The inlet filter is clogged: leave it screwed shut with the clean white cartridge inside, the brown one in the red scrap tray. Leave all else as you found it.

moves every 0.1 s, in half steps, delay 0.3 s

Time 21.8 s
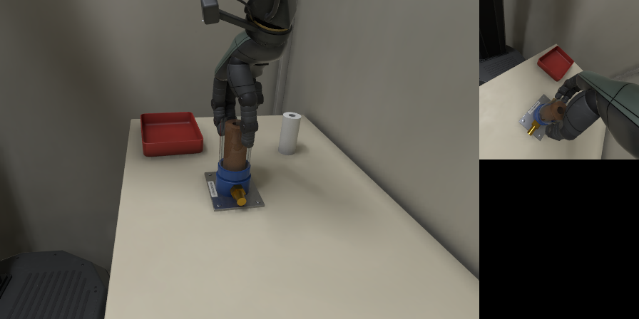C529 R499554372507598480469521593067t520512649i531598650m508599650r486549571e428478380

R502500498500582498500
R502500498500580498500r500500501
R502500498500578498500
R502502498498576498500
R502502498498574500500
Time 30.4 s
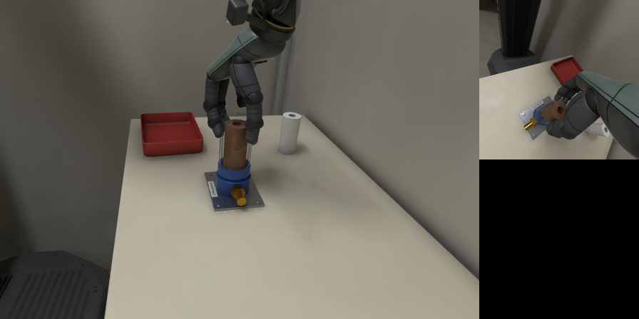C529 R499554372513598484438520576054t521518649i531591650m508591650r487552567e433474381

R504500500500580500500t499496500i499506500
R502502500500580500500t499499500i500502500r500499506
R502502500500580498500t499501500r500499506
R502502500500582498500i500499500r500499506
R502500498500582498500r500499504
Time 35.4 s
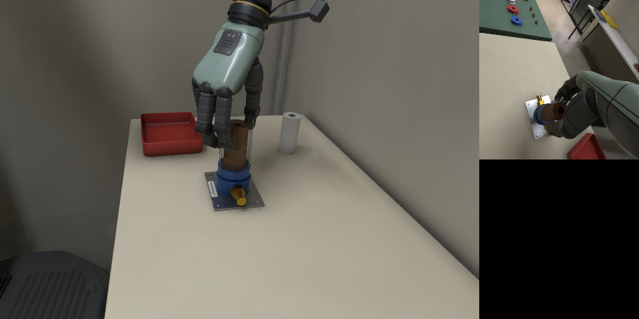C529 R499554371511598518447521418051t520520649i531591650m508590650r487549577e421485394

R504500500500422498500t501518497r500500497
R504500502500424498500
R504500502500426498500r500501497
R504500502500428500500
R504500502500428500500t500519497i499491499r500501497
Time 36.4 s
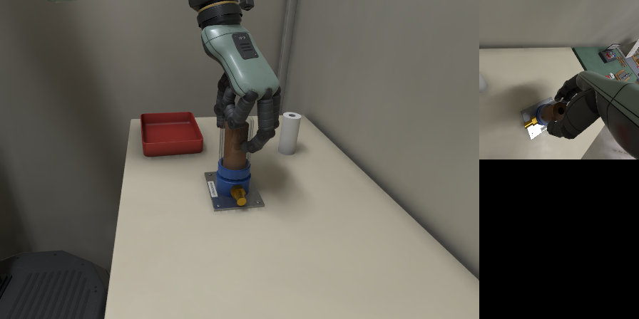C529 R500554371484598513575521437050t520520649i530589650m507589650r487550568e399496393

R502500504502434500500
R502500504502434500500
R500500502502434500500
R500500504500432500500
R500500504500430500500
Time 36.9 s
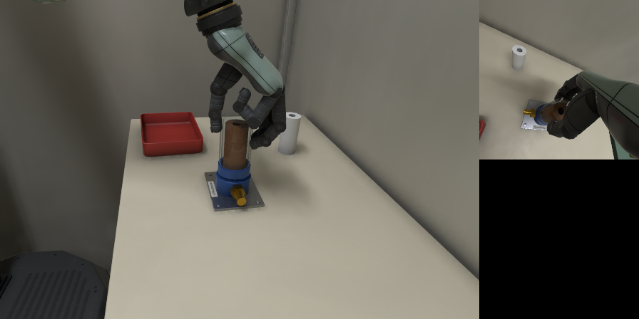C529 R500554372479598501598521494050t519519649i530589650m507589650r487551568e398496390

R500500502502430502500
R500500502502428502500
R498500504500426502500
R498500502500424502500
R498500502500420502500
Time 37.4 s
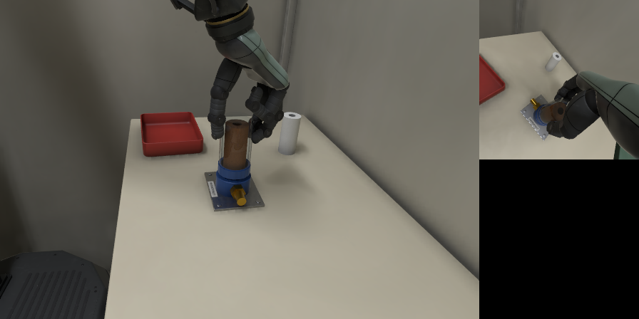C529 R500554372483598488581520555050t520519649i530589650m508589650r487551568e405493385

R498500502500418502500
R498498500500418502500
R498498500500420502500t498519497m501492498r499501500
R498496500500420502500
R498494500498420502500
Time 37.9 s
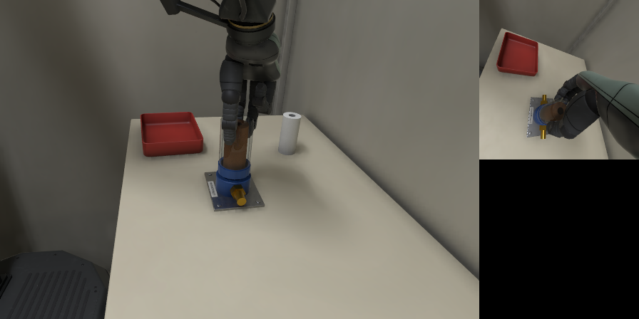C529 R499554372497598480521521596050t521519649i531589650m508589650r487551568e417486380

R498492498498422502500
R498492498498430502500
R498494500498450502500
R496498500498470502500
R496498500498486502500
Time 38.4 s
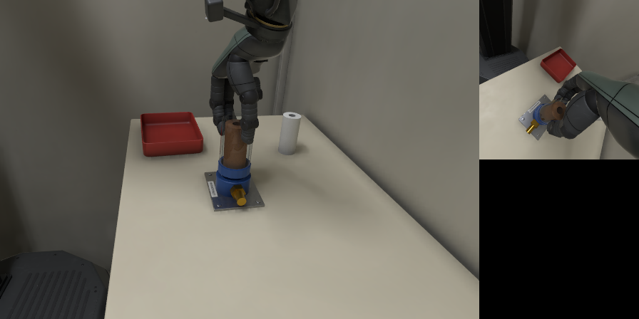C529 R499553372512598483450521584050t519520649i531589650m509590650r486552568e429477380

hold
hold
R500492500
R500484500500504500500
R500470500502520500500t502519497m500490497
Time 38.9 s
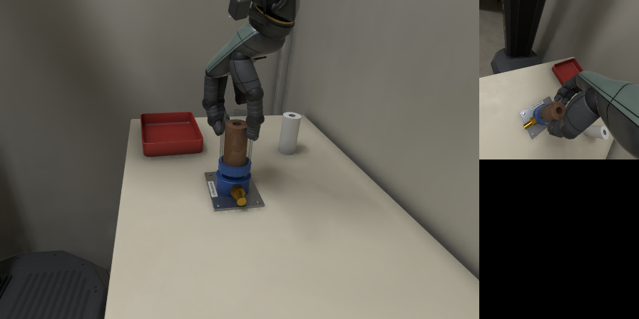C529 R499552372514598485434521572050t518520649i531589650m509590650r486552568e433475382

R502458500502540502500
R502446500502554502500
R502440502502564500500
R502436500502568500500
R502438500502570502500
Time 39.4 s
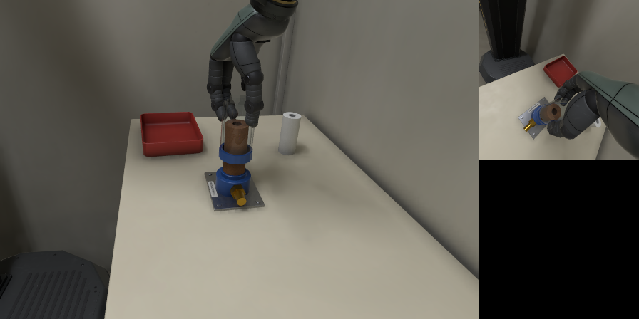C529 R499545372510598483451520585050t519520649i531589650m509590650r486552568e431476381

R502438496502570500500
R496442486502570500500
R482458460502562500500
R469480432502554500500
R459498414502546500500
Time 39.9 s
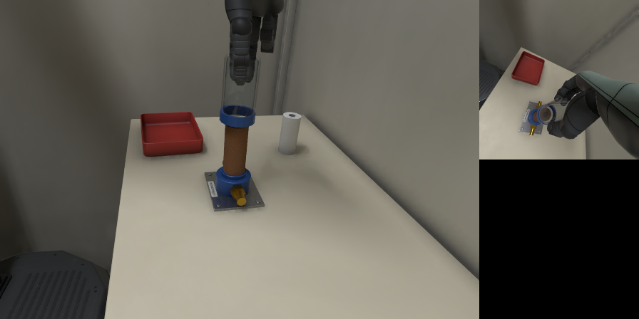C529 R499527371498598481513519597050t519520649i531589650m509590650r486552568e423482379

R457512407500538500500
R459536416498536500500
R467556432498538500500
R479576456498536500500
R488590476498534500500t503519497
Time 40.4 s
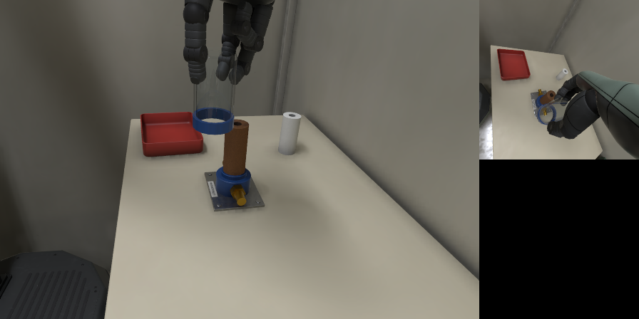C529 R489525351490599486555517581050t519520649i531589650m509590650r486552568e412487373

R496596490498530500500
R500594498498526500500
R502586502498524500500
R502574502498520498500
R500554502498512498500
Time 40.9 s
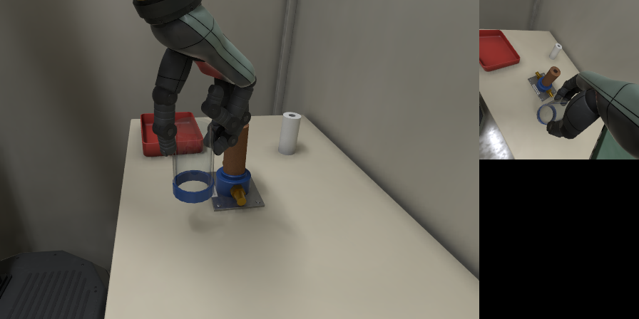C529 R485548342485598490579518559050t520520649i531590650m509589650r486552568e402492373

R500538502
R500522502
R500510500
hold
hold
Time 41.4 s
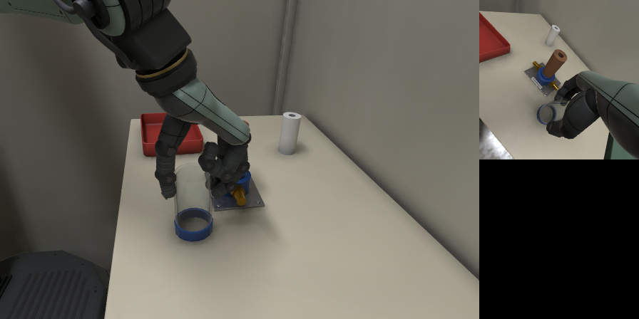C529 R485564342484598492586518548050t521520649i531590650m509589650r486552568e400493375

Rt500514498i499493499m500493498
R500502500500498500500t500505500i500498500m500498500
R500502500500496500500t500499500i500501500m500501500
R500502500500496500500
R500502500500496500500t500499500i500501500m500501500
R500500500i500501500m500501500
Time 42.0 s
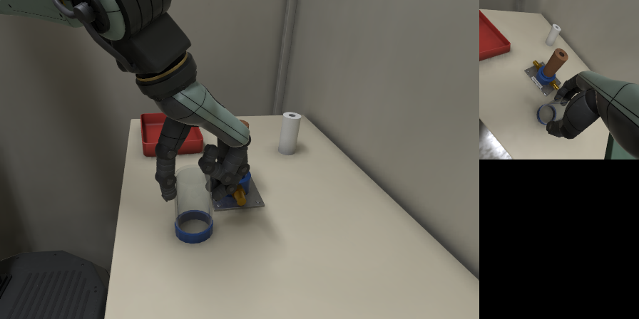C529 R485564342485598491585518549051t521520649i531590650m509590650r486552568e399493375

R500492500t500497500i500503500m500503500
R500480500t499494500i499508500m500509500r500499503
R500464500t499493500i499509500m500510500r500499506
R498450502t499496500i500506500m500507500r501499506
R500440502r501499507
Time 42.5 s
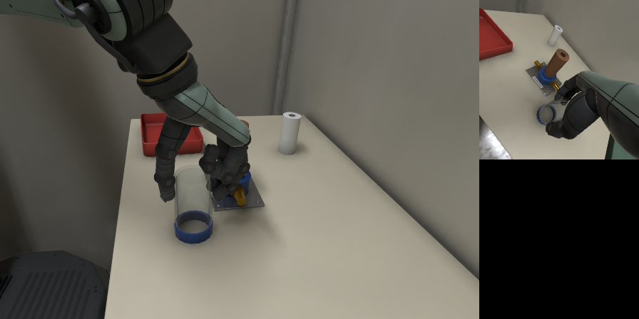C529 R485564342485598491584518551056t521517649i531592650m509592650r486552568e400493375

R500434504500500500500t499500500r500499505
R502434520494492494500r500498505
R501440544488480486500m499500500
R501460572482466474500
R499480590476456466500
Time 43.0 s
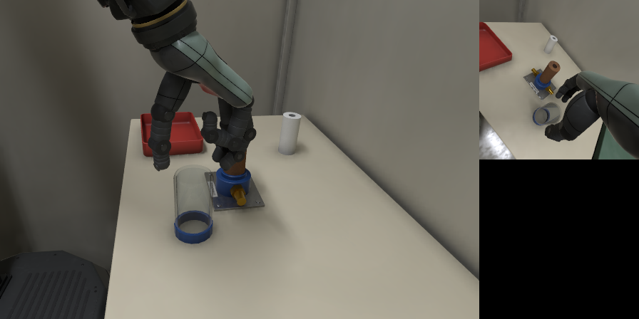C529 R485549343486598490584517551070t520511649i531600650m509601650r487550577e399493376

R499492598476452460500
R501498596480452458500
R505508584486458460500
R509516568490464464500
R514522540494476476500
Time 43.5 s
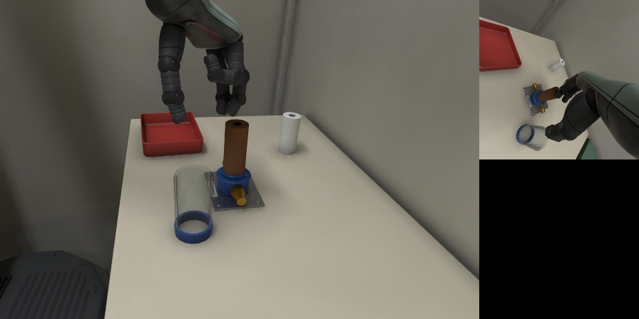C529 R487539361518595473567509574070t519511649i531600650m508601650r487548579e385499388

R514524514498490488500
R510516502
R504506500
hold
hold
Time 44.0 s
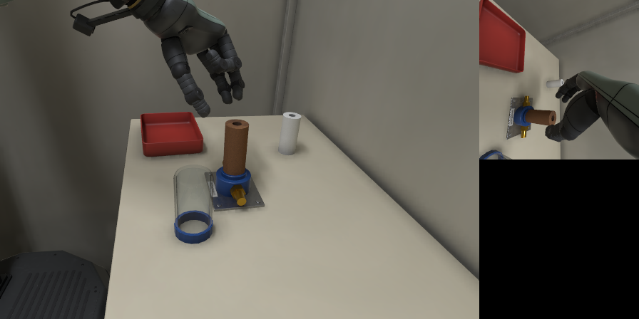C529 R491543376549583473547501588070t519511649i531600650m508601650r487548579e373501394

hold
hold
hold
R504508496t500503500i500497500m500496500
R510518494t500504500i500496500m500495500
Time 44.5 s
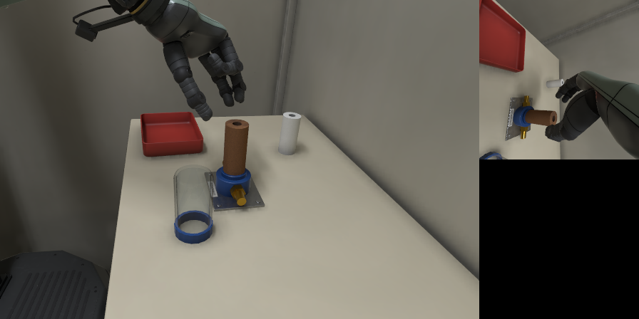C529 R491543376549583474546500589070t519511649i531600650m508601650r487548579e374501394

R518530490t500504500i500496500m500495500
R524540486t500504500i500495500m500494500
R524542486t500504500i500495500m500494500
R522534488i500495500m500494500
R514522494t500504500i500494500m501494500
R506512496t500504500i500494500m501494500
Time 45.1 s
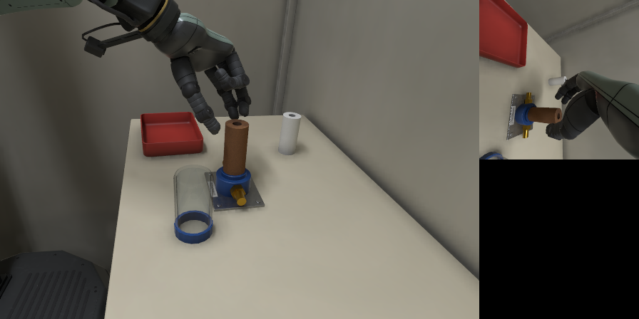C529 R495550374549583474546500589061t520515649i531596650m508595650r487548579e377501393

R502506498t500504500i500494500m500494500
Rt500505500i500493500m500494500
Rt500505500i500493500m500494500
Rt500505500i500493500m500494500
Rt500505500i500493500m500494500
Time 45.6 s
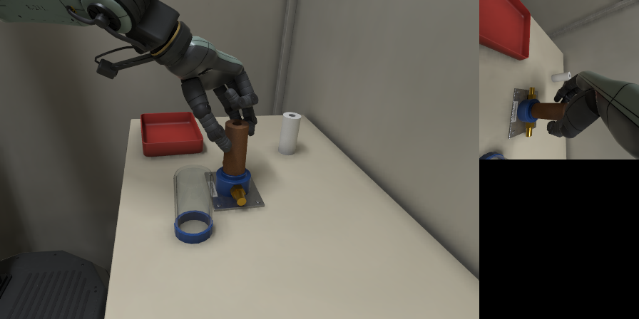C529 R498556372549583474546500589046t520521649i531587650m508586650r487548579e381500391

Rt500506499i500498499m500498499
Rt500507498i499495498m500496498r500500499
R498494500t501515497i499493498m499493497r500500497
R500482500t501520495i498489497m499490496r500500496
R500464500
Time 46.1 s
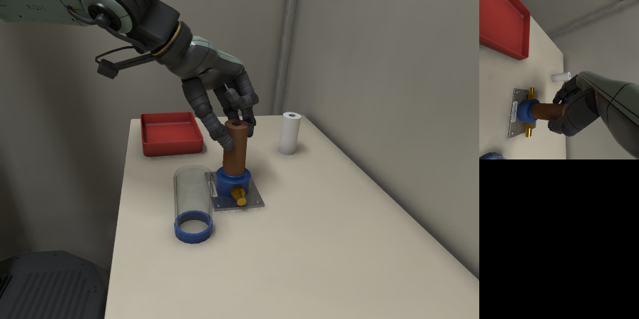C529 R498555372549583474546500589034t520526649i531580650m508579651r487548579e381500391

R498452504500498500500t501520495i498489497r500500497
R482454520500486500500m500490497r500500497
R464462542502472500500r500500497
R447482561502460500500r500501497
R437500575500450500500r500501497
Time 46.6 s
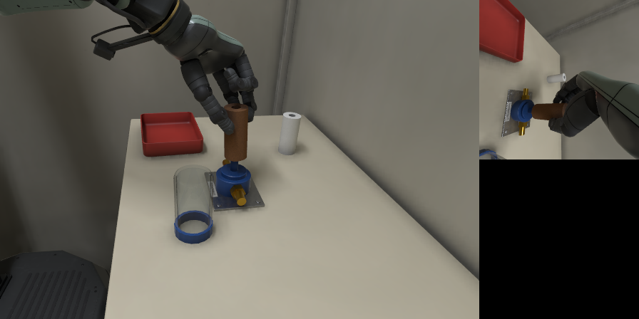C529 R498547373550583475545500589031t520528648i531579650m508578650r487548575e381500391

R433508581500444500500
R433508583500442500500r500501497
R431508583502442502500
R433508583502444502500
R435508581502444502500r500502499
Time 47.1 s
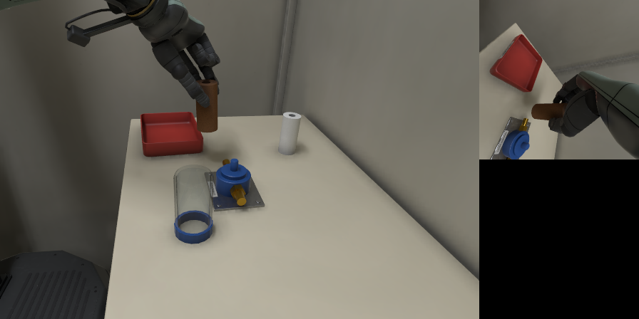C529 R482544392556583498503501600031t520528648i531579650m508578650r487549570e374501394

R437512577502446502500
R449524565502456502500
R463538548500468502500
R480538526500482502500
R494526510502492500500
